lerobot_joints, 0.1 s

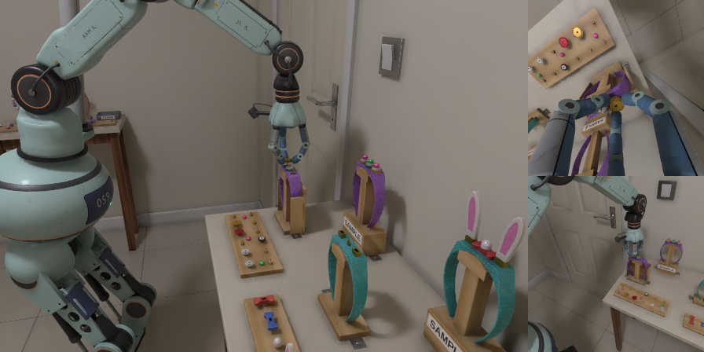R joints -3 37 81 0 54 -45, 570 31 181, 1 0 -100, 67 74 1, 22, tips 0 -18 146, 16 9 147, -17 10 146. Torso joints 279. Base. Camera 596 -917 526, -8 92 -39, 100 9 -1
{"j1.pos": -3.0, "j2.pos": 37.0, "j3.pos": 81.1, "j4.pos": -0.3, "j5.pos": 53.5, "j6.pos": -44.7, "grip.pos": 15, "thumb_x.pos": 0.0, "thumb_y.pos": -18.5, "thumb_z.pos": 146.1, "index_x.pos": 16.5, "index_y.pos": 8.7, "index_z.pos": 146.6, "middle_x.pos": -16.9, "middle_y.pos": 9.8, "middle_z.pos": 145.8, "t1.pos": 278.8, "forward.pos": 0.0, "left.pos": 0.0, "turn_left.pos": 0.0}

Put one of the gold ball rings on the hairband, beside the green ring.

{"j1.pos": -3.0, "j2.pos": 37.3, "j3.pos": 81.3, "j4.pos": -0.3, "j5.pos": 53.1, "j6.pos": -44.7, "grip.pos": 5, "thumb_x.pos": 0.0, "thumb_y.pos": -13.8, "thumb_z.pos": 144.3, "index_x.pos": 10.7, "index_y.pos": 5.3, "index_z.pos": 144.3, "middle_x.pos": -10.7, "middle_y.pos": 6.3, "middle_z.pos": 143.5, "t1.pos": 278.8, "forward.pos": 0.0, "left.pos": 0.0, "turn_left.pos": 0.0}
